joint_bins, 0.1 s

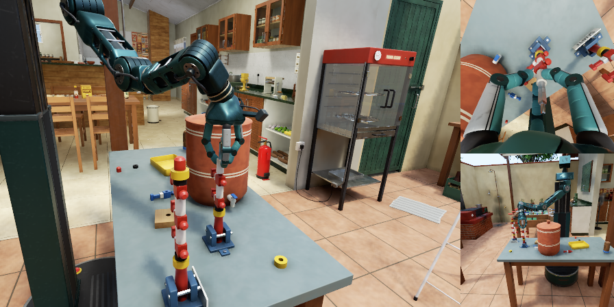R joints 65 51 55 40 -96 109, 379 -481 242, 1 0 -100, -97 -24 -1, 17, tips 0 -17 152, 15 9 152, -15 9 153. Torso joints 736. Base. Camera 127 -1066 456, 40 87 -30, 91 -41 4

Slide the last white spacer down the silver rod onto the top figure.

128 128 127 128 128 128 32 128 125 128 131 130 128 124 130 128 128 128 128 128
